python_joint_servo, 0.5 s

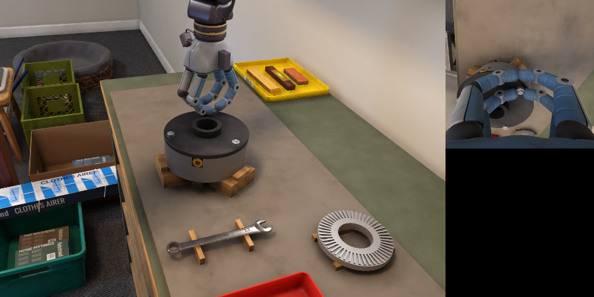R joints -28 32 86 0 62 9, 851 286 104, 0 0 -100, 94 33 0, 0, tips 18 -8 130, 18 6 130, -18 13 131, -18 -11 130. Torso joints 293. Base. Camera 617 -377 483, 31 77 -56, 94 -35 4
arm.servo_j([-0.488, 0.552, 1.501, 0.003, 1.091, 0.150])
arm.gripper.move(0.000)
arm.move_thumb(0.018, -0.008, 0.130)
arm.move_index(0.018, 0.006, 0.130)
arm.move_middle(-0.018, 0.013, 0.131)
arm.move_ring(-0.018, -0.011, 0.130)
torso.move(0.293)
base.move(0.000, 0.000, 0.000)

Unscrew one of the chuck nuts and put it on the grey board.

arm.servo_j([-0.484, 0.562, 1.483, 0.005, 1.096, 0.474])
arm.gripper.move(0.014)
arm.move_thumb(0.018, -0.016, 0.131)
arm.move_index(0.018, 0.015, 0.131)
arm.move_middle(-0.018, 0.016, 0.131)
arm.move_ring(-0.018, -0.015, 0.131)
